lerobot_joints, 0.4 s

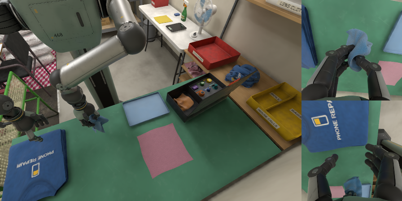R joints 92 61 -109 124 -75 -9 -29, 404 -295 178, 0 0 -100, -100 0 0, 70, tips 0 -45 145, 23 42 147, 0 43 147, -23 43 147. L joints 91 3 -109 98 -70 -1 101, 429 -51 165, -1 -1 -100, -11 99 -1, 1, tips 0 10 146, 23 -1 146, 0 -9 148, -23 -1 145. Torso joints 835. Base. Camera 863 121 820, -55 21 -81, 36 93 0
{"right_j1.pos": 92.2, "right_j2.pos": 61.4, "right_j3.pos": -109.4, "right_j4.pos": 124.1, "right_j5.pos": -74.8, "right_j6.pos": -9.2, "right_j7.pos": -28.6, "right_grip.pos": 56, "right_thumb_x.pos": 0.0, "right_thumb_y.pos": -45.1, "right_thumb_z.pos": 145.2, "right_index_x.pos": 23.0, "right_index_y.pos": 42.5, "right_index_z.pos": 146.6, "right_middle_x.pos": 0.0, "right_middle_y.pos": 42.6, "right_middle_z.pos": 146.5, "right_ring_x.pos": -23.0, "right_ring_y.pos": 42.7, "right_ring_z.pos": 146.9, "left_j1.pos": 91.5, "left_j2.pos": 2.6, "left_j3.pos": -109.0, "left_j4.pos": 97.6, "left_j5.pos": -70.5, "left_j6.pos": -0.9, "left_j7.pos": 100.9, "left_grip.pos": 1, "left_thumb_x.pos": 0.0, "left_thumb_y.pos": 9.8, "left_thumb_z.pos": 145.8, "left_index_x.pos": 23.0, "left_index_y.pos": -0.5, "left_index_z.pos": 145.9, "left_middle_x.pos": 0.0, "left_middle_y.pos": -9.2, "left_middle_z.pos": 148.4, "left_ring_x.pos": -23.0, "left_ring_y.pos": -0.7, "left_ring_z.pos": 145.2, "t1.pos": 835.4, "forward.pos": 0.0, "left.pos": 0.0, "turn_left.pos": 0.0}

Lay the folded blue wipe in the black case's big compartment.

{"right_j1.pos": 92.3, "right_j2.pos": 61.6, "right_j3.pos": -109.3, "right_j4.pos": 124.2, "right_j5.pos": -74.9, "right_j6.pos": -9.1, "right_j7.pos": -28.7, "right_grip.pos": 56, "right_thumb_x.pos": 0.0, "right_thumb_y.pos": -45.3, "right_thumb_z.pos": 145.2, "right_index_x.pos": 23.0, "right_index_y.pos": 42.5, "right_index_z.pos": 146.5, "right_middle_x.pos": 0.0, "right_middle_y.pos": 43.5, "right_middle_z.pos": 146.5, "right_ring_x.pos": -23.0, "right_ring_y.pos": 43.4, "right_ring_z.pos": 146.8, "left_j1.pos": 97.1, "left_j2.pos": 15.8, "left_j3.pos": -110.5, "left_j4.pos": 113.1, "left_j5.pos": -70.1, "left_j6.pos": -0.9, "left_j7.pos": 111.5, "left_grip.pos": 0, "left_thumb_x.pos": 0.0, "left_thumb_y.pos": -4.9, "left_thumb_z.pos": 139.1, "left_index_x.pos": 23.0, "left_index_y.pos": 3.5, "left_index_z.pos": 144.0, "left_middle_x.pos": 0.0, "left_middle_y.pos": 2.5, "left_middle_z.pos": 143.9, "left_ring_x.pos": -23.0, "left_ring_y.pos": 1.6, "left_ring_z.pos": 144.1, "t1.pos": 833.8, "forward.pos": 0.0, "left.pos": 0.0, "turn_left.pos": 0.0}
